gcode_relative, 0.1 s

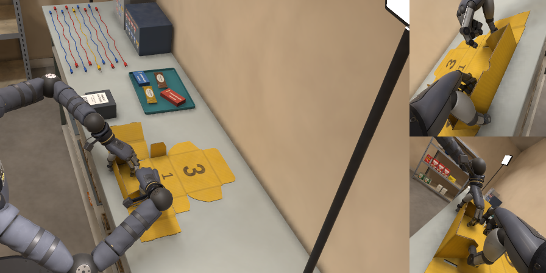R 558 -95 64, 0 50 -87, 0 87 50, 36, tips 17 12 113, 15 82 114, 6 43 74, -10 40 66, -22 39 59. L 529 38 16, 1 -1 -100, -82 58 -2, 69, tips 16 -3 125, 21 -88 125, 4 -86 124, -12 -82 122, -27 -84 109. Base. Camera 215 -1194 1260, 36 68 -64, 92 -39 10

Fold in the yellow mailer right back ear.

T1 G91 G1 X6.2 Y-12.0 Z0.3 A0.0 B0.0 C0.0 S36.6
T2 G91 G1 X0.0 Y0.0 Z0.0 A0.0 B0.0 C0.0 S67.7
